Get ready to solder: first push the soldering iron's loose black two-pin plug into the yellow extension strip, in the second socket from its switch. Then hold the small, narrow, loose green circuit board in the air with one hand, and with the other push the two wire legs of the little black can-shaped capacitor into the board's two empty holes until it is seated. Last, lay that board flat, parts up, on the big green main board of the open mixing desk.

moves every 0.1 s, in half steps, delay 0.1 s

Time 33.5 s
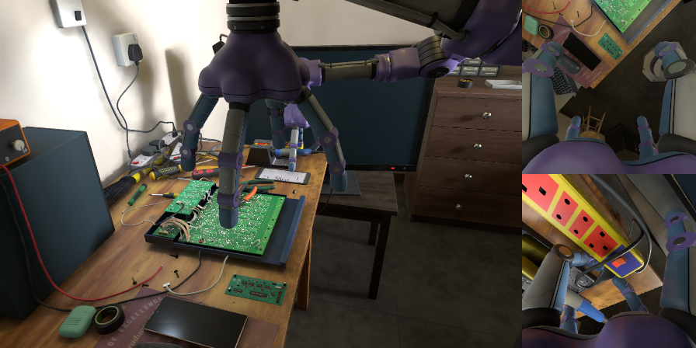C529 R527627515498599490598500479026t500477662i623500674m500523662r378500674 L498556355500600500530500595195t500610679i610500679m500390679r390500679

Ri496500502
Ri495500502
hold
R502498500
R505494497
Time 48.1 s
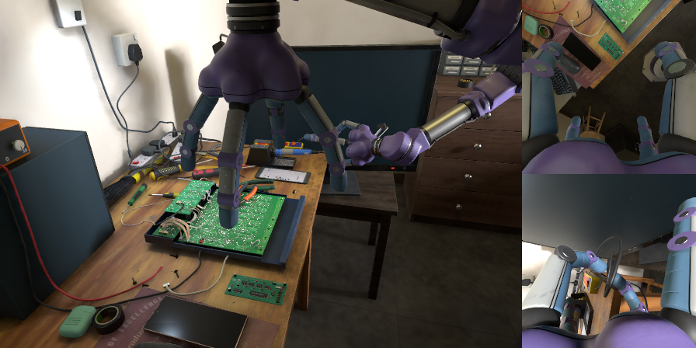C529 R559622531436524573483588456017t500481661i637500665m500518661r369500669 L498556355500600500530500595195t500610679i610500679m500390679r390500679

R502450500490500490500
R498456498490500492500r501500501
R469454496487498497500i499500501m500499500r502500502
R440450494484496499500i498500501r503500502
R424454489481494498500
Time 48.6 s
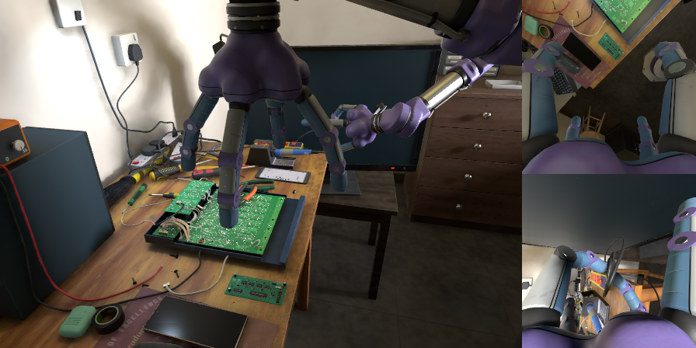C529 R556609530437537568490583446017t500481661i637500666m500518661r370500670 L498556355500600500530500595195t500610679i610500679m500390679r390500679

R423464485480492492500t500501500i499500501r501500500
R425474485480492490500i495500503m500498499r501500500
R423478485477492488500i495500503r501500501
R422480489475494489500i498500501
R419480492473494489500t500501500i497500502r501500501
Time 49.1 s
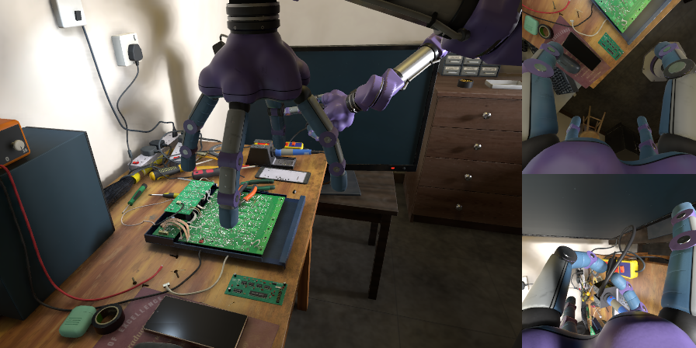C529 R535602526436554555500571430016t500482661i631500669m500517661r372500671 L498556355500600500530500595195t500610679i610500679m500390679r390500679

R415476495470492492500i496500502r501500500
R412472498468490494500r500500499
R409468504465490499500r500500499
R408466511464492505500t500501500
R412470520466496513500
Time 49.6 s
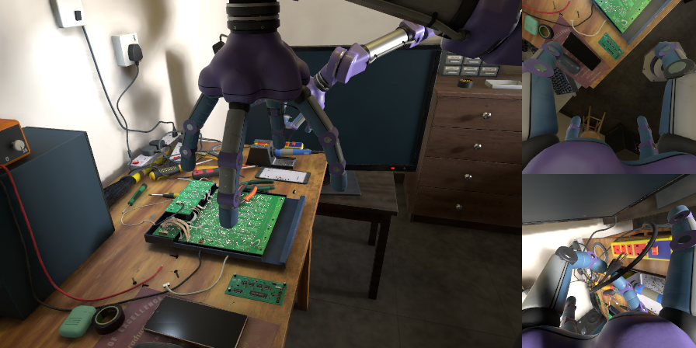C529 R512595525436570532509548413015t500483661i627500671m501516661r374500671 L498556355500600500530500595195t500610679i610500679m500390679r390500679

R420478529467498517500m499498500r500500501
R439496539469500517500
R456514546475504515500
R478516531486504511500t500501500m500499500r501500500
Rt500503501i519500486m500498502r481500486
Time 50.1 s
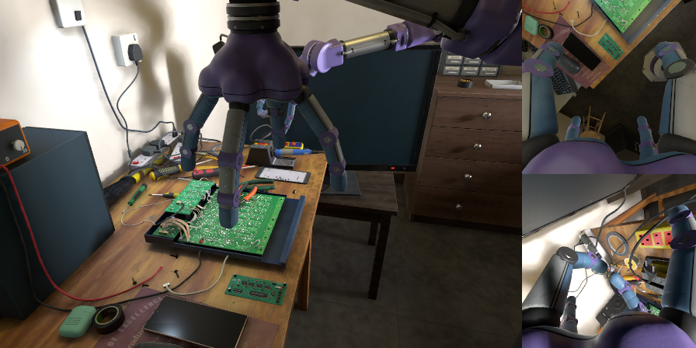C529 R494593533427567513504523403012t500483662i627500671m500515661r373500672 L498556355500600500530500595195t500610679i610500679m500390679r390500679

R502504502t500503501
Rt500504501m500497502r484500488
Rt500504500m500496500
Rt500505500m500495500
Rt500505500m500495500
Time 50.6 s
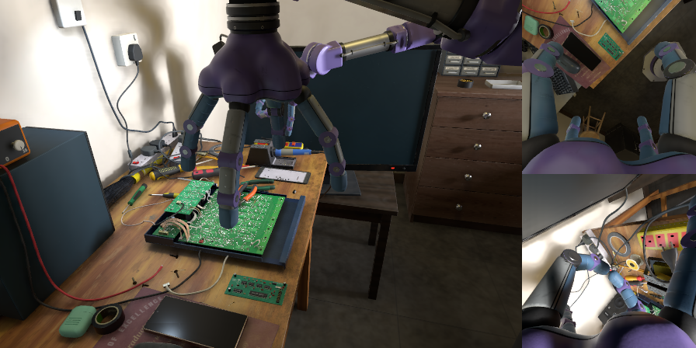C529 R494593534426566513503523403003t500489663i645500658m500511663r354500658 L498556355500600500530500595195t500610679i610500679m500390679r390500679

Rt500504500m500495500
R504500497500500498500t500501499i500500501m500497498
R512498487501496494500t500502498i497500503m500496497r503500502
R517496482502494491500t500503498i494500505m500496497r505500504
R512498487i492500506r505500504
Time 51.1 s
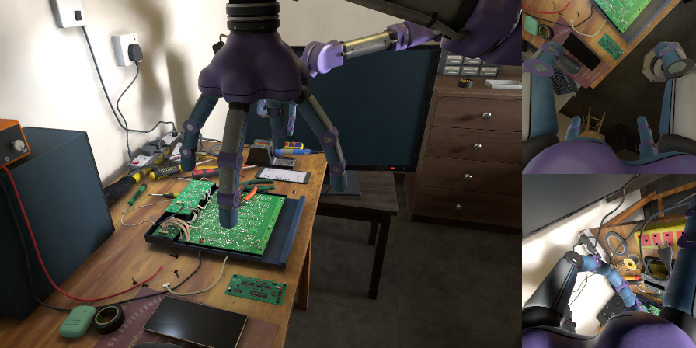C529 R496593532428568512506523403000t500492663i644500659m500508663r356500660 L498556355500600500530500595195t500610679i610500679m500390679r390500679

Ri492500506r508500506
Ri494500505r508500506
Ri495500504r507500505
R507500493501498496500t500495504i498500501m500503503r503500502
R517498482502496491500t500461519i504500497m500537518r496500497
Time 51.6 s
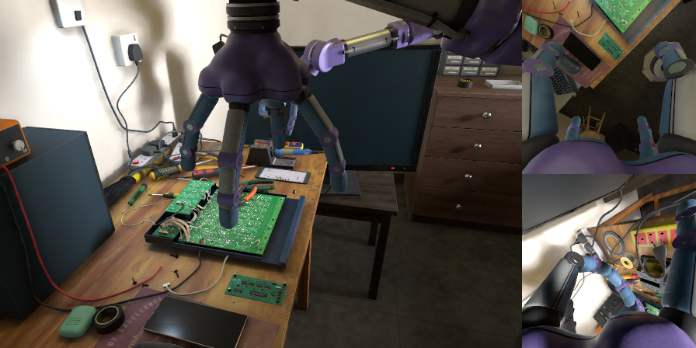C529 R497593531429569512507523403000t500492663i634500667m500508664r366500667 L498556355500600500530500595195t500610679i610500679m500390679r390500679

R529494470503492485500t500423521i510500492m500577521r489500492
R537492462504488479500t500416511i510500492m500590511r489500491
R539494461504488479500t500443499i508500494m500566498r492500494
R532496467502492481500t500469493m500535492
R520498480502494487500r497500497
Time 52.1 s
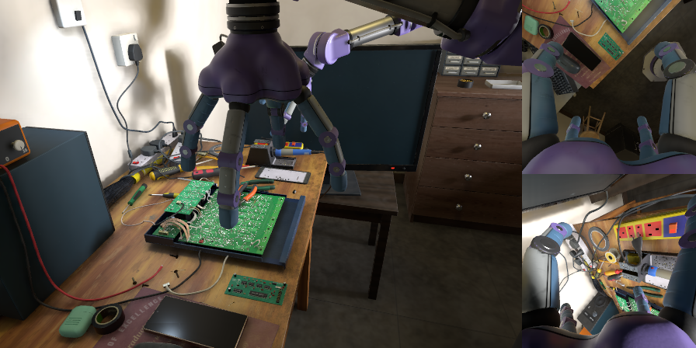C529 R505592522439579509518525405182t500400682i646500658m500601682r356500660 L498556355500600500530500595195t500610679i610500679m500390679r390500679

R508498490
hold
Rm500501500
hold
Ri498500502r502500502
Ri490500508r510500508
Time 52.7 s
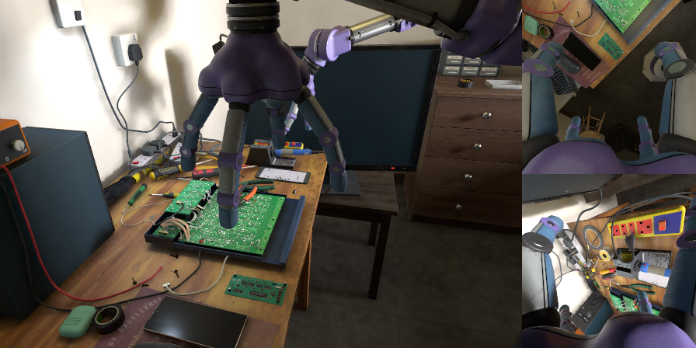C529 R507592520442581508521525405196t500390679i646500657m500610678r354500657 L498556355500600500530500595195t500610679i610500679m500390679r390500679

Ri477500516r523500516
Ri469500518r531500518
Ri474500513r526500513
Ri484500507r516500507
hold
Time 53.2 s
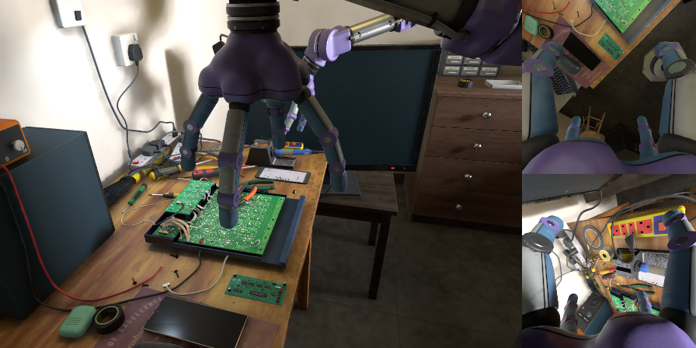C529 R507592520442581508521525405196t500390679i616500676m500610679r384500676 L498556355500600500530500595195t500610679i610500679m500390679r390500679

hold
hold
Rt500512500i488500500m500487500r513500500
Ri488500500
Rt500510500i489500500m500488500r511500500
Rt500506500i489500500m500489500r511500500
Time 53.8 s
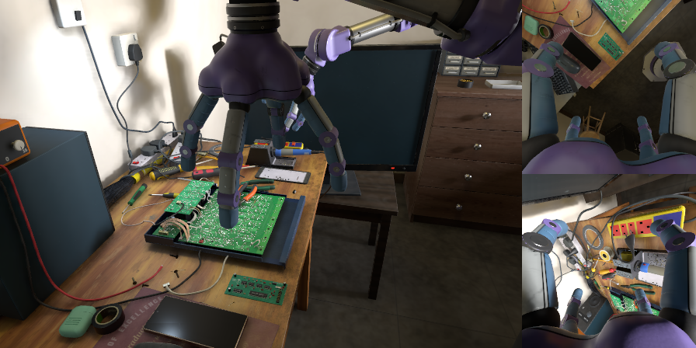C529 R507592520442581508521525405180t500400679i600500679m500599679r401500679 L498556355500600500530500595195t500610679i610500679m500390679r390500679

Rt500505500i489500500m500488500r512500500
Rt500505500i489500500m500488500r511500500
Rt500507500i489500500m500488500r511500500
Rt500508500i489500500m500488500r512500500
Rt500509500i489500500m500488500r512500500
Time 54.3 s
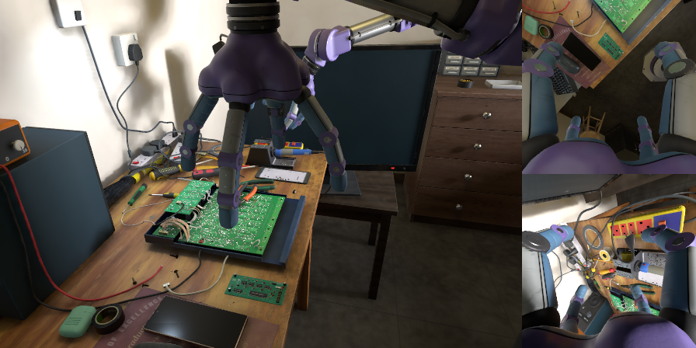C529 R507592520442581508521525405154t500410679i585500679m500583679r416500679 L498556355500600500530500595195t500610679i610500679m500390679r390500679

Rt500509500i489500500m500488500r512500500
Rt500509500i489500500m500488500r512500500
Rt500509500i488500500m500488500r512500500
Rt500509500i488500500m500488500r512500500
Rt500510500i488500500m500488500r512500500
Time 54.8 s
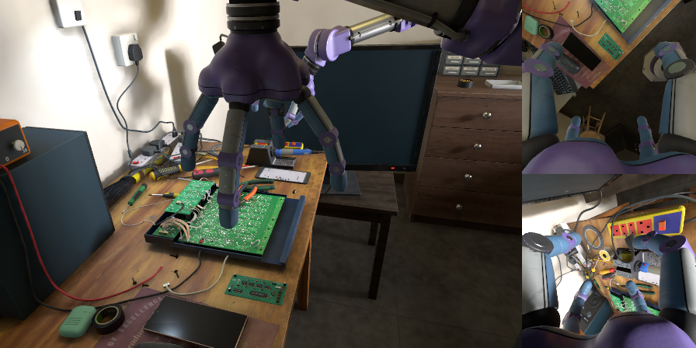C529 R507592520442581508521525405121t500424679i568500679m500564679r435500679 L498556355500600500530500595195t500610679i610500679m500390679r390500679

Rt500511500i488500500m500488500r512500500
Rt500512500i487500500m500488500r512500500
Rt500512500i487500500m500488500r513500500
Rt500512500i487500500m500488500r513500500
Rt500513500i487500500m500488500r513500500
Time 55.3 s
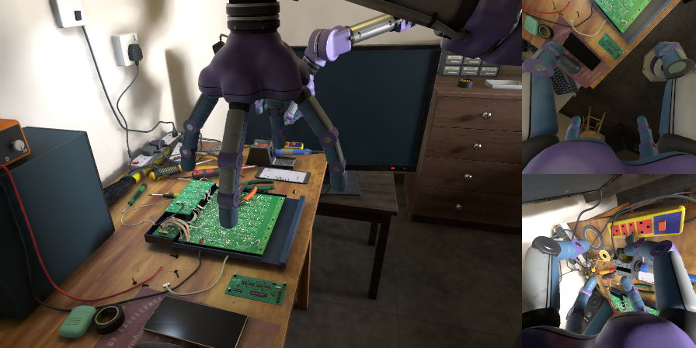C529 R507592520442581508521525405086t500441679i549500679m500546679r453500679 L498556355500600500530500595195t500610679i610500679m500390679r390500679

Rt500513500i487500500m500487500r513500500
Rt500513500i487500500m500487500r513500500
Rt500513499i488500499m500494499r506500499
Rt500513499i493500499m500494499r506500499
Rt500512500i496500500
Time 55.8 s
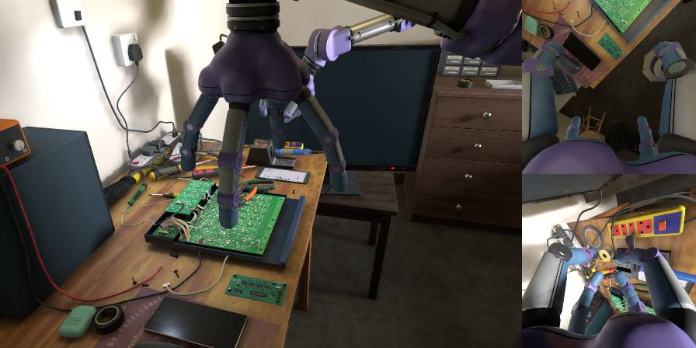C529 R507592520442581508521525405048t500462679i530500680m500529679r471500679 L498556355500600500530500595195t500610679i610500679m500390679r390500679

Rt500501499i495500498m500494498r506500498
Rt500503500i499500500m500499500r501500500
Rt500503499i495500498m500497499r504500499
Rt500509497i490500495m500491496r509500496
Rt500499500i499500500m501500500r501500500
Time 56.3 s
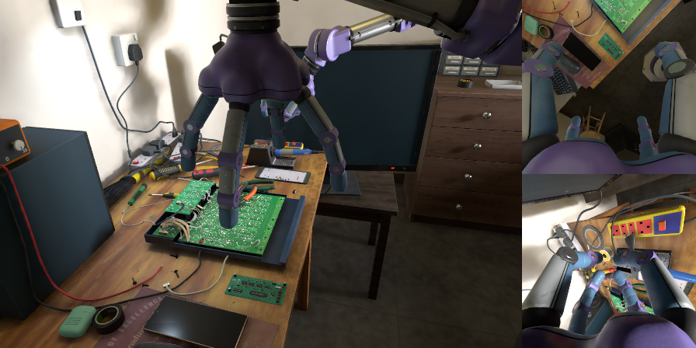C529 R507592520442581508521525405033t500472678i524500678m500525678r475500678 L498556355500600500530500595195t500610679i610500679m500390679r390500679

Rt500502499i496500498m500495498r505500498
Rt500498502i507500503m500506503r494500503
Rt500501500i499500500m500499500r501500500
Rt500505498i494500497m500493497r506500497
Rt500500501i504500502m500503502r496500502
hold
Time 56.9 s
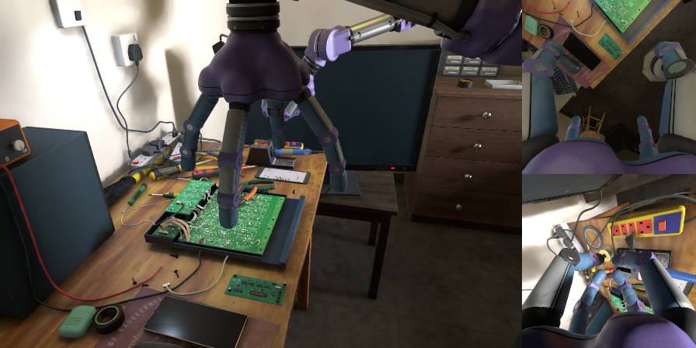C529 R507592520442581508521525405025t500476677i520500676m500520676r480500677 L498556355500600500530500595195t500610679i610500679m500390679r390500679

R500500500500500498500r493500503
R500502500i503500501
R500502500
Rm500501500
R502502500
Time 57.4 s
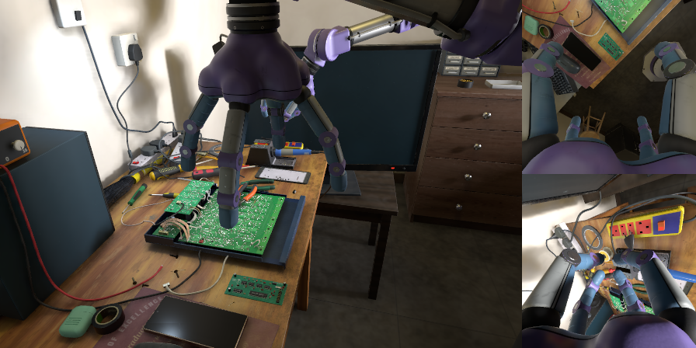C529 R507592520443582508521524405031t500475679i526500679m500525679r475500679 L498556355500600500530500595195t500610679i610500679m500390679r390500679

R502504500
R502504500500498498500
R502504500
R502504500
R502504500502500498500
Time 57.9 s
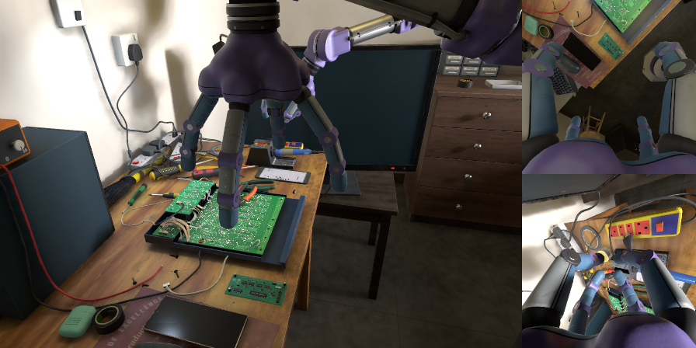C529 R508593520443582507522524406032t500474679i526500679m500526679r475500679 L498556355500600500530500595195t500610679i610500679m500390679r390500679

R502504500
R502506498
R504506499500498498500
R504506499
R504506499502498498500
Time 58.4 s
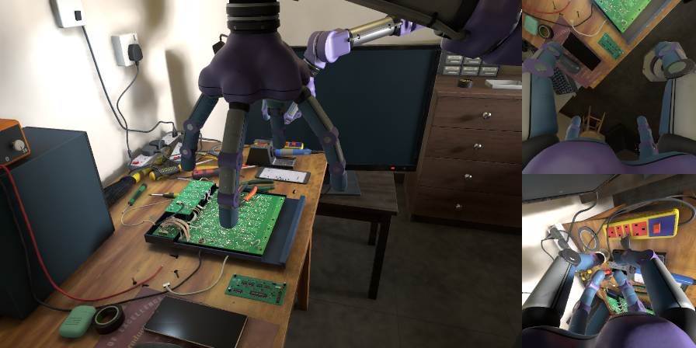C529 R509594520445583507524524406032t500474679i526500679m500526679r475500679 L498556355500600500530500595195t500610679i610500679m500390679r390500679

R504506499
R504506499500500498500
R504508499499500496500
R502508500
R502506500502498498500
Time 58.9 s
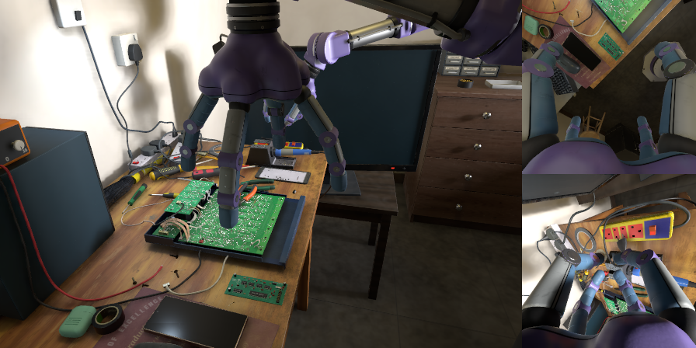C529 R510596520447584507525523406032t500474679i526500679m500526679r475500679 L498556355500600500530500595195t500610679i610500679m500390679r390500679

R504506499502498498500
R504506499
R504508499500498498500
R504508499501498496500
R504506499
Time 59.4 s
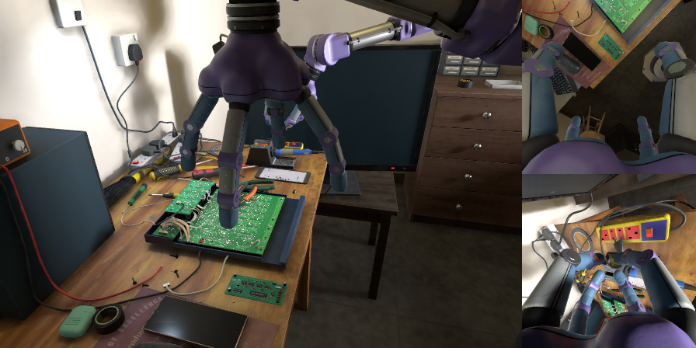C529 R511598519448585507527524407032t500474679i526500679m500526679r475500679 L498556355500600500530500595195t500610679i610500679m500390679r390500679

R504506499
R504508499500498498500
R504508499499498496500
R504506499
R504506499502498498500
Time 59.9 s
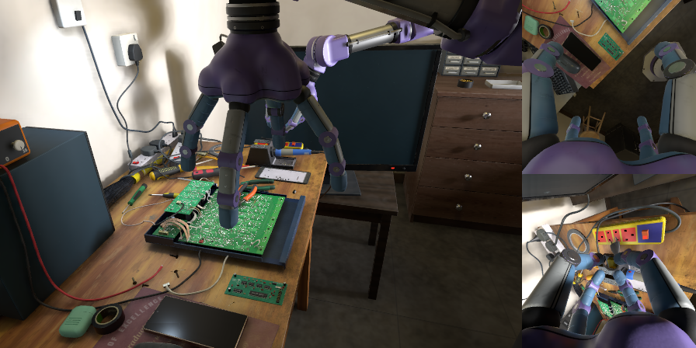C529 R512600519450587506529523407032t500474679i526500679m500526679r475500679 L498556355500600500530500595195t500610679i610500679m500390679r390500679

R502506500502498498500
R502506500
R504506499500500498500
R504506499502498498500
R502506498502498498500
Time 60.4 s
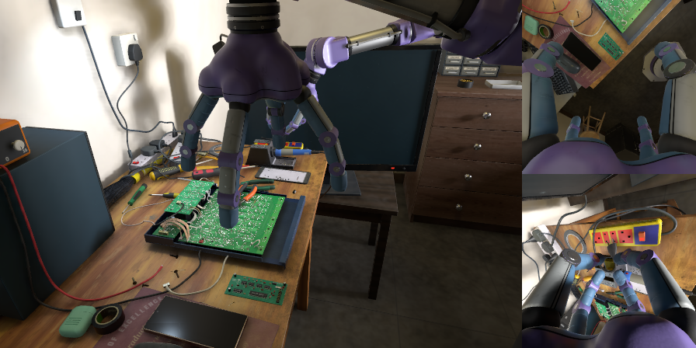C529 R513602519452588506530523407032t500474679i526500679m500526679r475500679 L498556355500600500530500595195t500610679i610500679m500390679r390500679

R502506498
R504506499500500498500
R504506501
R502504500500498498500
R502504500
